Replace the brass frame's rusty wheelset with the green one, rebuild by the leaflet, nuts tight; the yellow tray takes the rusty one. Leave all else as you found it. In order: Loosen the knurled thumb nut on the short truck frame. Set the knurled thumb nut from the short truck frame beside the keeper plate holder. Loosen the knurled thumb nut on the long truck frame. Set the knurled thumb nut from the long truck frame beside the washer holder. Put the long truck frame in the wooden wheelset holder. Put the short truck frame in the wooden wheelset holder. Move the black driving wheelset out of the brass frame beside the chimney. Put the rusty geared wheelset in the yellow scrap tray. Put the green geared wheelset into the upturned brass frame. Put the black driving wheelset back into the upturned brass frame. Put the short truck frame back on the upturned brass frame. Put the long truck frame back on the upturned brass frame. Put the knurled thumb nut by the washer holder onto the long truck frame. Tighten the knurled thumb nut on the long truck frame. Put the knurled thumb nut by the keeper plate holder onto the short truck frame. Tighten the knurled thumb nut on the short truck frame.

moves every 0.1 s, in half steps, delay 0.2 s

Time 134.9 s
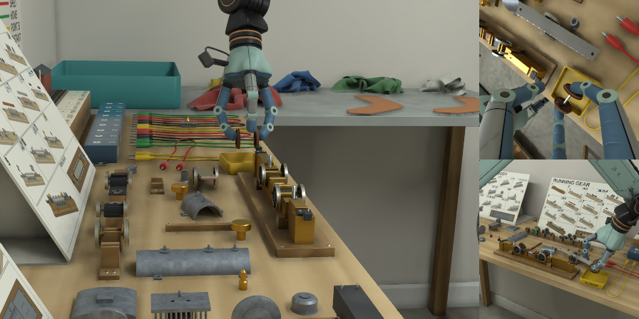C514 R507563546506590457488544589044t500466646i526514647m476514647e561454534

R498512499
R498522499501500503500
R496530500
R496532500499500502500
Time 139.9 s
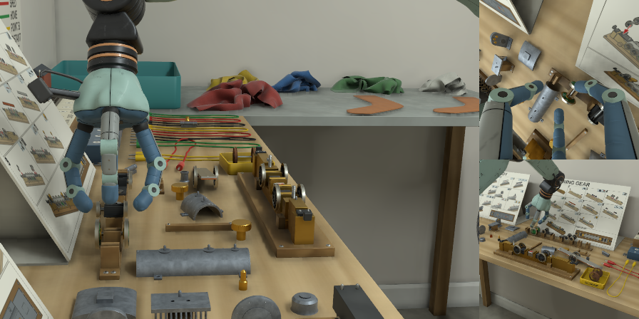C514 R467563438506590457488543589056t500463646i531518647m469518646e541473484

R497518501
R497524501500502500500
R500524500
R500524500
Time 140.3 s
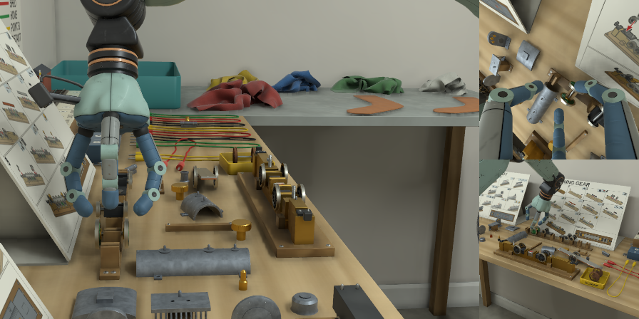C514 R466566438506590457488543589056t500463646i531518647m469518646e540475484

R500520500
R500512500
hold
R500500500
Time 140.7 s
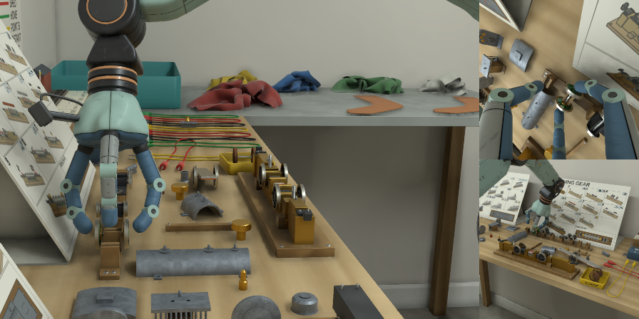C514 R466570438506590457488543589056t500463646i531518647m469518646e539476484

hold
Rt500503500i496497500m503499501
Ri497498501
Ri497498501
Ri496498500m504498500
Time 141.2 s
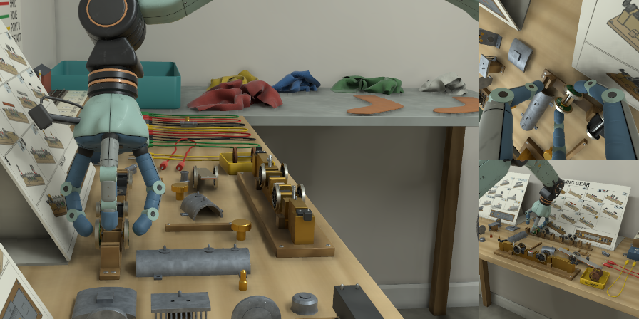C514 R466570438506590457488543589052t500465646i529517647m470517647e539477484

Ri495497500m504497500
Rm504497500
Ri495497499m504497500
Ri495497499m505498500
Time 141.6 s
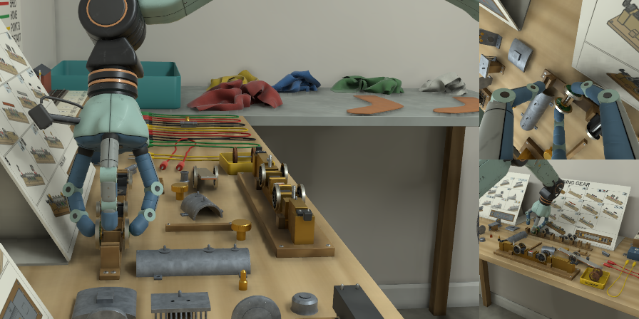C514 R466570438506590457488543589046t500466646i526515647m473515647e539477484

Ri494497498m506498499
Ri493497498m507498498
Ri492497498m508498498
Ri492498498m509499498
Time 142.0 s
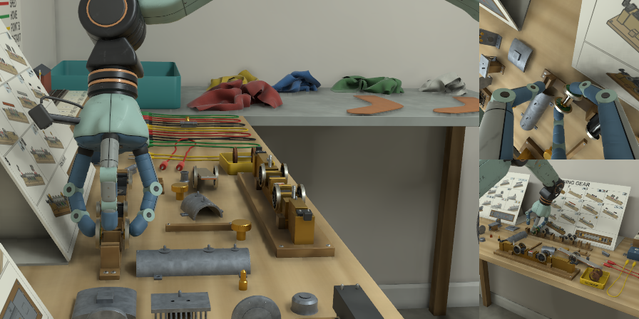C514 R466570438506590457488543589045t500466646i525513647m474514648e539477484

hold
R500498500
R500492500
R500482500
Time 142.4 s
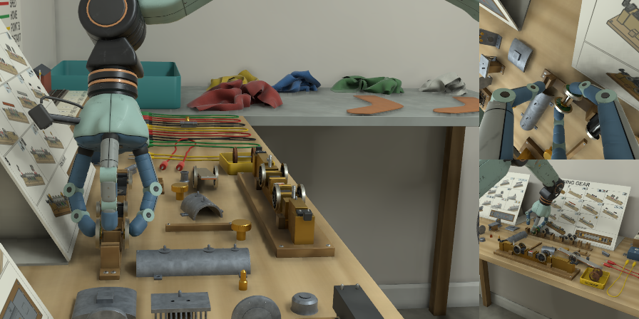C514 R466570438506590457488543589044t500466646i525513647m474515648e539476484

R500468500
R502456501
R512440511
R526434524
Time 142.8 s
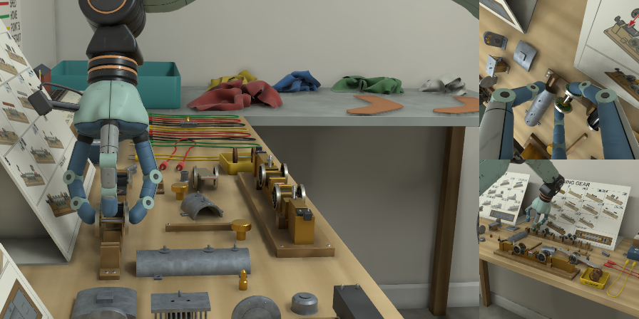C514 R466564438506590457488543589044t500466646i525513647m475515648e541473484

R545452546
R565480564
R573496570
R573500570
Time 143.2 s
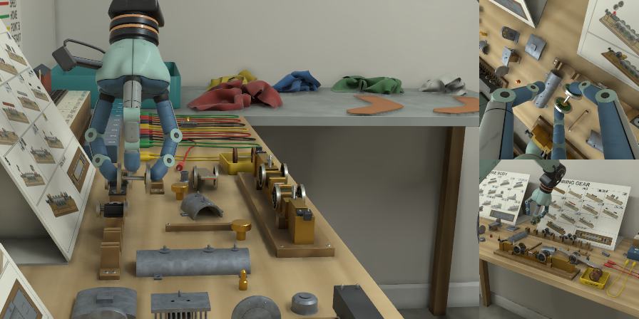C514 R476554448505590457488543589044t500466646i525513647m475514648e549459490

R575500571
R575500571
R575500571
R572498568
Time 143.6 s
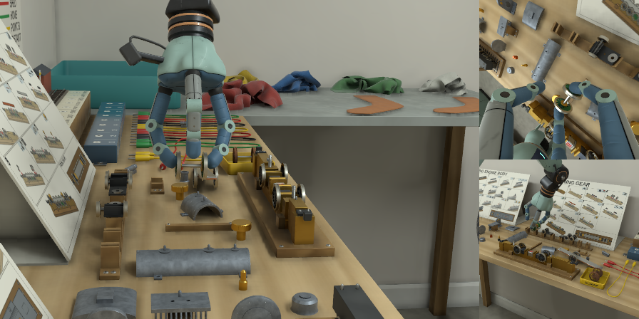C514 R492554463505590457488543589044t500466646i525513647m475514648e560447497

R573500570
R571500569
R567504565
R559510558
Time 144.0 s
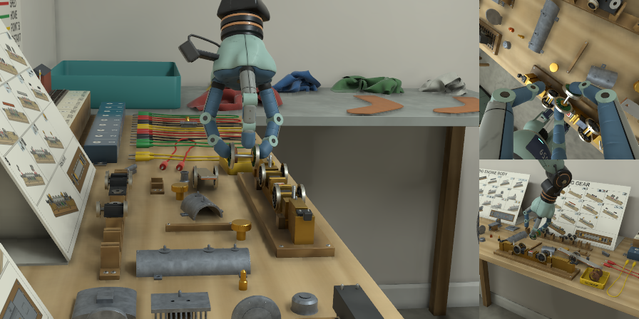C514 R509554478505590457488544589044t500466646i525513647m475514648e570439504

R539520538
R516526516
R504520505
hold
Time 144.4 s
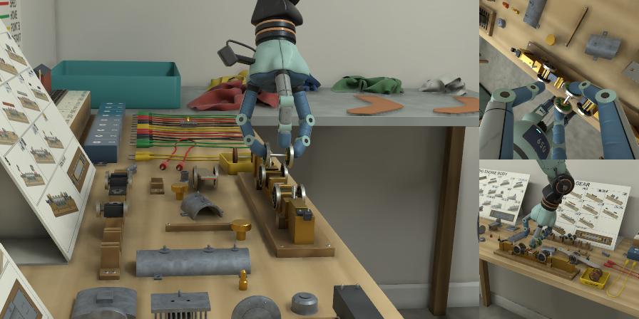C514 R518558487506590457488544589044t500466646i525513647m475514648e573437507

hold
R500500500
R498502499501500498500
R496504500500500491500
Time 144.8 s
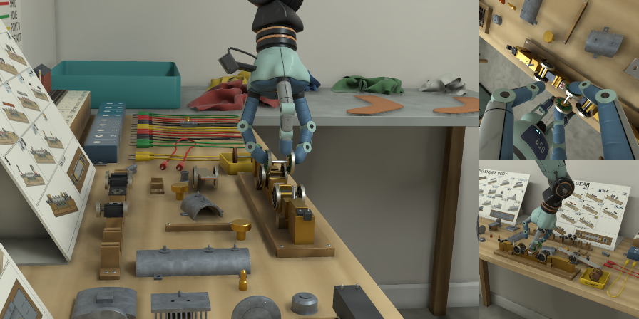C514 R518559487506590457488543589044t500466646i525513647m475514648e572438507

R496508500503502483500
R493514501504502477500
R491516500504502477500
R494514499503502486500
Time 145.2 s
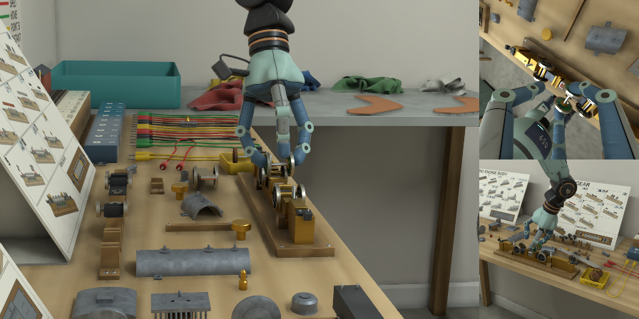C514 R517561487516590458494543590044t500466646i525513647m475514648e567441507

R500512500500502496500
R502508501
R502506501
R502506501501500503500
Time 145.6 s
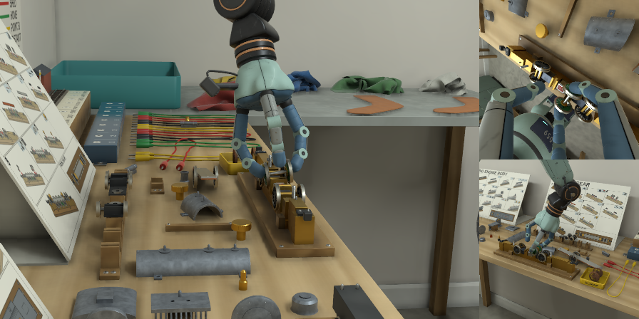C514 R517563487521589459498542591044t500466646i525513647m475514648e563444507

R503504499499500506500
R504504500498500512500
R506508501497500517500
R504510500497500517500
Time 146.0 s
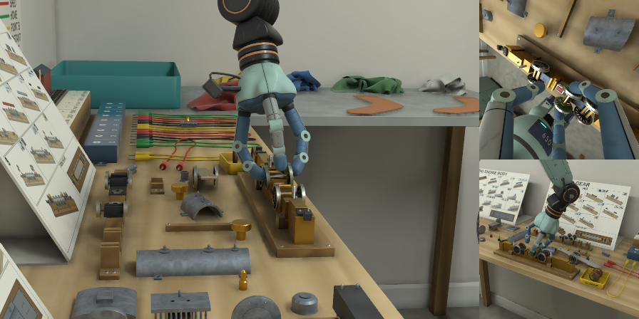C514 R517564487516589458496543590044t500466646i525513647m475515648e564443507

R503510499499500513500
hold
R500500500499500502500
hold
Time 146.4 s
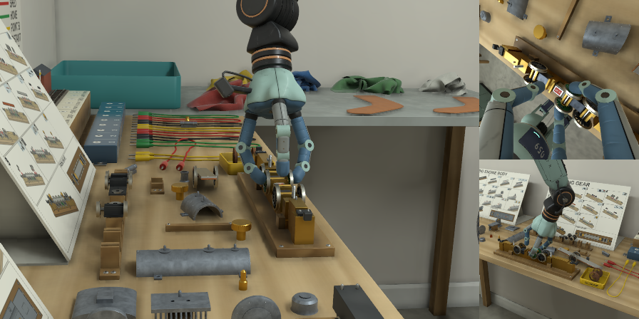C514 R518566487508590457492543590044t500466646i525513647m475515648e566442507

hold
Ri504503500m496503500
Ri504502500m496502500
hold
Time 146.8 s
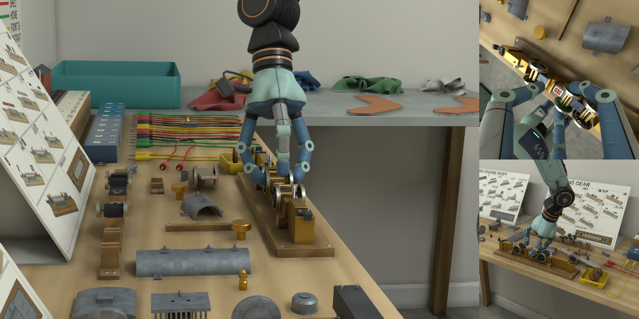C514 R518566487508590457492544590045t500466646i525513647m474515648e566442507

Ri504502499m496502499
Ri504503499
Rm497502499
Ri502503500
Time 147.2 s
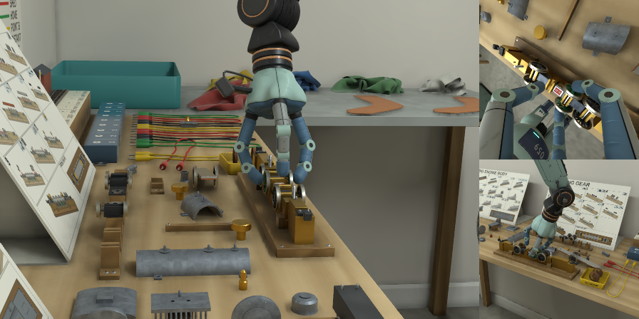C514 R518566487508590457492544590052t500466646i530516647m470517647e566442507

Ri501502500m498501500
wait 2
R500488500
R500472500
R497456505
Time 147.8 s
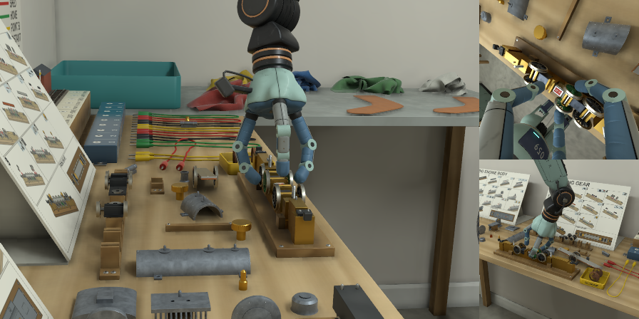C514 R518566487508590457492544590056t500466646i532518647m468519647e567441507

R489448512
R465460533499498502500
R443480553
R432494565497498501500
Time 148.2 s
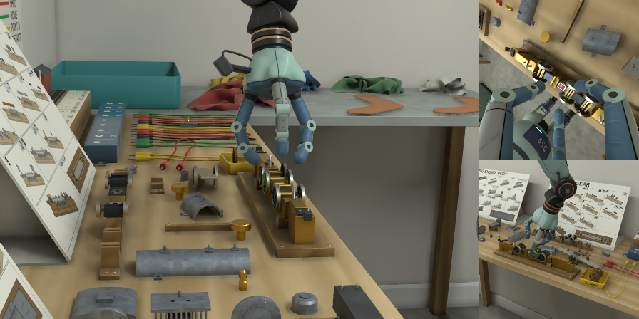C514 R516556489507590457491544590056t500466646i532518647m468519647e571439508

R431500567
R432504565498498503500
R433508563
R445524554499498502500
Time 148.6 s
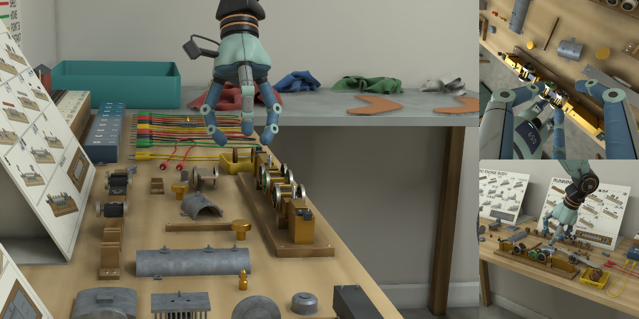C514 R501555503507589456490545589056t500466646i532518647m468519647e562446515

R461542538
R479544521499500502500
R492534507
R500518500
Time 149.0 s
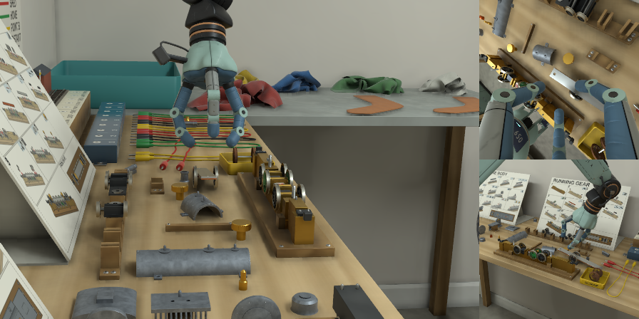C514 R490561513507589455488546588056t500466646i532518647m468519647e553456520

R501506498
hold
hold
R500510500
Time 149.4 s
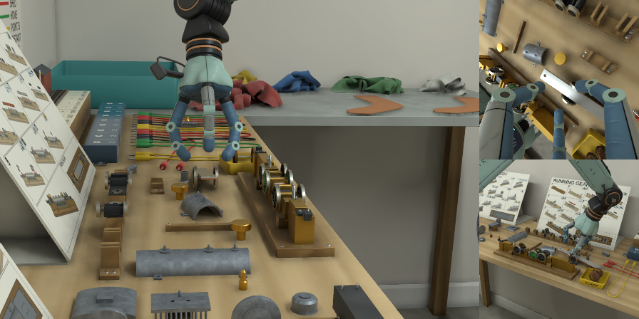C514 R490565513507589455488546588056t500466646i532518647m468519647e552457520

R500522500
R500526500500498500500
R499526502
R499526502
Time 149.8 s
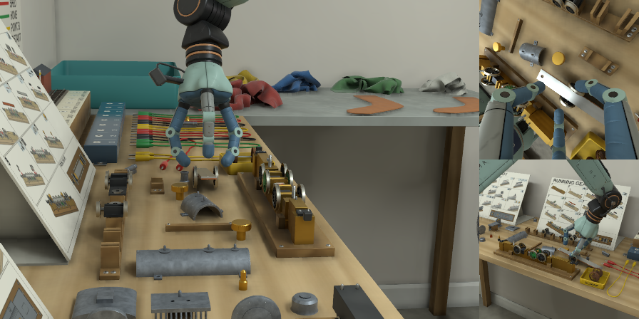C514 R490568513507589455487546588056t500466646i532518647m468519647e551459521

R500522500
R500512500
hold
hold
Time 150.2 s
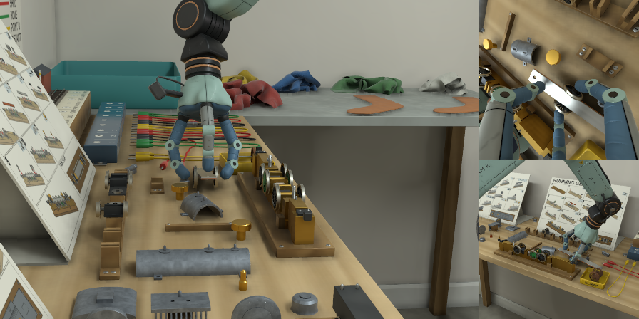C514 R490573514507589455487546588056t500466646i532518647m468519647e549462521

hold
Ri497498501m504498500
hold
Ri496498500
Ri495497500m504498500
Ri495497500m504498500
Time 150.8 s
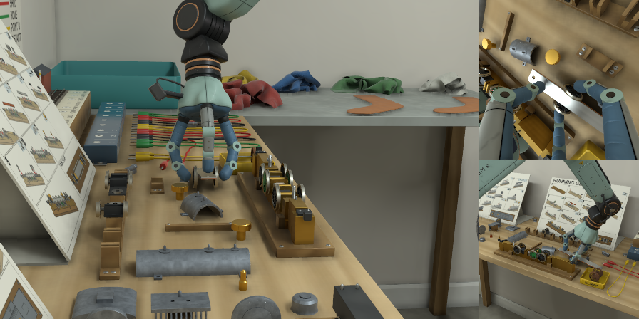C514 R490573514507589455487546588051t500466646i530517647m471517647e549462521

Rm504498500
Ri495497499m504497500
Ri494497499m504497500
Ri493498499m504498500
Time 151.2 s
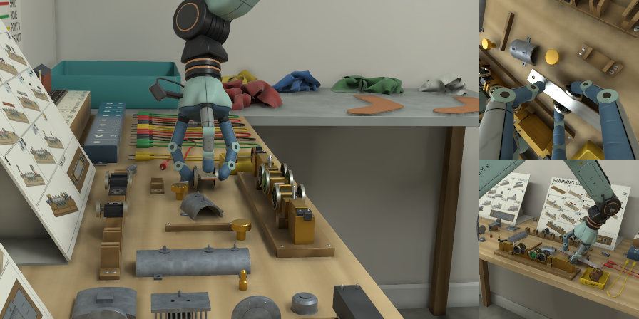C514 R490573514507589455487546588046t500466646i526514647m474515647e549462521

Ri493498498m506498499
Ri492498497m507498498
Ri491499497m509499497
hold
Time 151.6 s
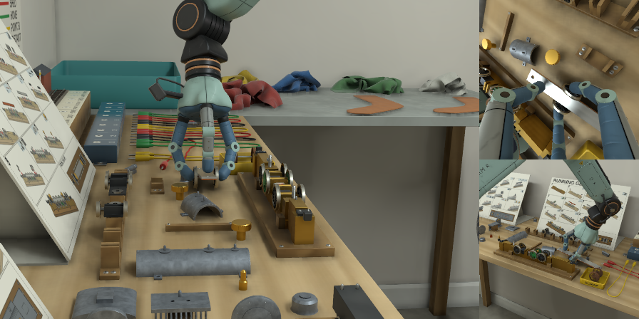C514 R490573514507589455487546588044t500466646i525513647m474514648e549462521

R500500500502500501500
R501494498506500501500
R501488498512500502500
R500484496519500504500
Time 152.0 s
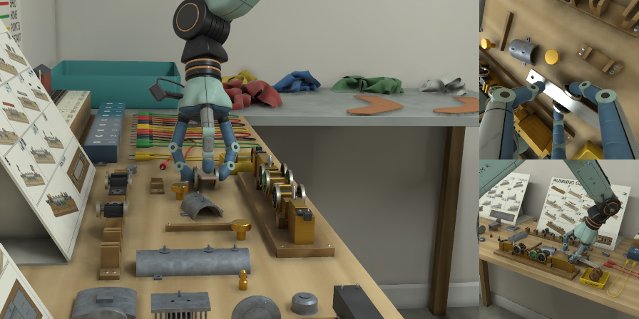C514 R490573514507590456487544589044t500466646i524513647m474514647e550461521

R500480496521500503500
R500470496520500502500
R501464498517500503500
R501466498514500503500
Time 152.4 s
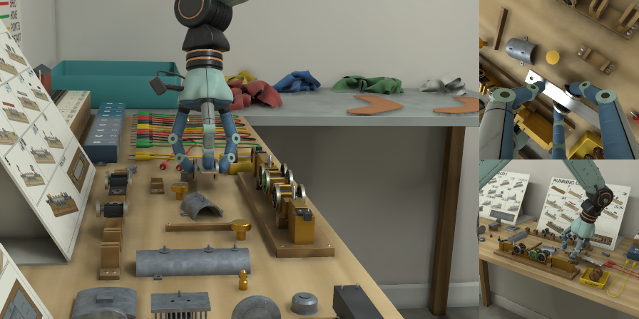C514 R490568513505595470486531594044t500466646i524514647m474514647e553455516

R501470498511500501500
R501482498507500499500
R500492500
hold
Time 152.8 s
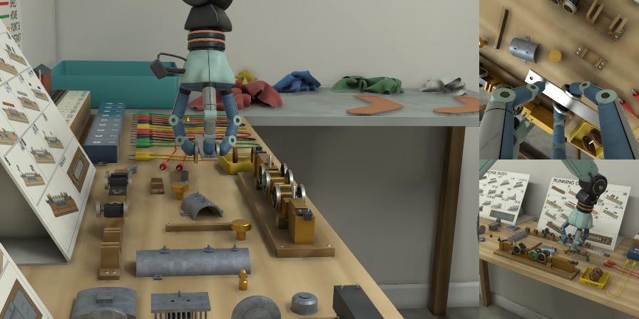C514 R490563513503597478486523596044t500466646i524514647m474514647e557450513

hold
hold
R500486500
R502472497
R515462481
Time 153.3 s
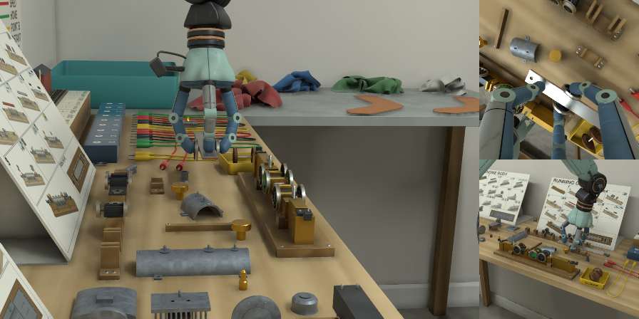C514 R490561513504597478486523596044t500466646i524514647m474514647e557450513

R530462462
R549476440
R561492424
R567498416
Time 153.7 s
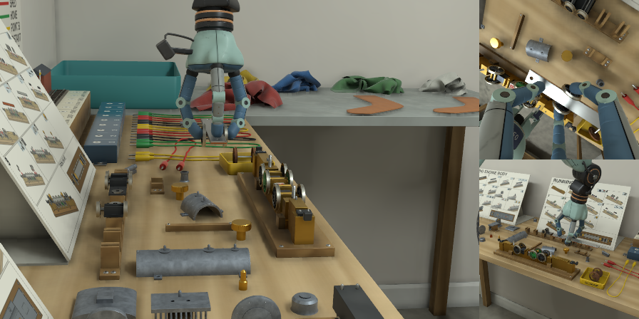C514 R496555505503597478486522596044t500466646i524514647m474514647e564443509

R567498416503500499500
R566498418
R563500423
R552510440
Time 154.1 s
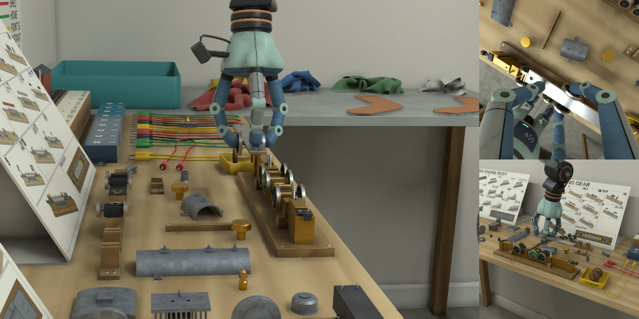C514 R511555487503598479486521597044t500466646i524514647m474514647e574436502

R535520458
R518526476
R504526493
R500516500
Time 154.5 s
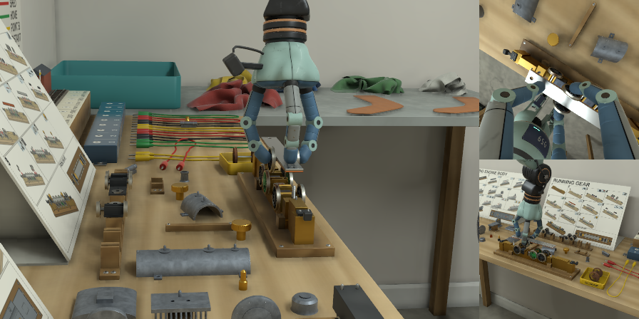C514 R519559477503598479486521597044t500466646i524514647m474514647e577435498

hold
hold
R499502502
R499506502
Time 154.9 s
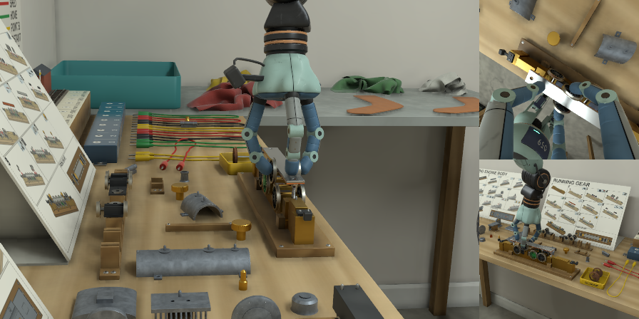C514 R519561477504598479486521597044t500466646i524514647m474514647e575435498

R500508500
R500508500
R500508500
R500506500
